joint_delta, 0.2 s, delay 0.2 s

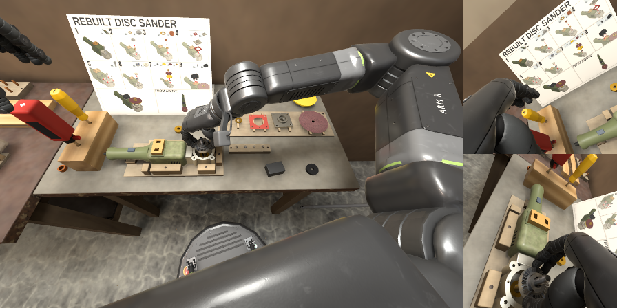R joints 102 42 -97 127 73 -52 32, 389 -30 95, 0 0 -100, 51 86 0, 38, tips 16 18 124, 24 71 126, 6 71 125, -10 43 56, -22 42 51. L joints 105 55 -55 117 84 -102 49, 437 220 315, 0 0 -100, -98 18 0, 96, tips 15 12 123, 21 -106 124, 4 -106 125, -13 -107 122, -28 -104 102. Torso joints 219. Base. Head -17 53. Camera 117 -21 489, 47 -18 -86, -30 -95 3

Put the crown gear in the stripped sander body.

R475499489500462509509485t500514498i499493498m500494498r500499501l500500500 B500500500
